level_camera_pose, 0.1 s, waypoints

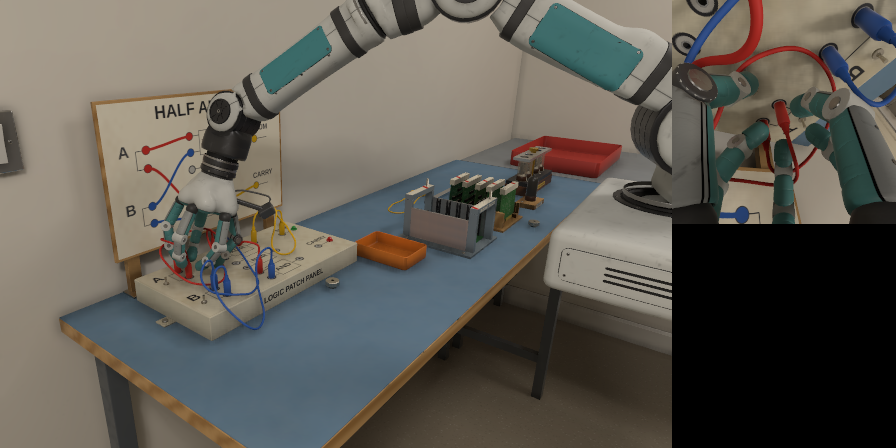R -241 362 796, -30 93 -19, -77 -36 -53, 51, tips 0 -47 147, 21 -7 147, 17 23 147, -16 21 146, -21 -7 147. Base. Camera 440, 0 35 94, 100 -1 0
R440590449470593481423464447051t500500500i500500500m500500500r500500500l500500500 B500500500

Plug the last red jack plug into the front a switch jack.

R440589449469593480424463447052r499502500
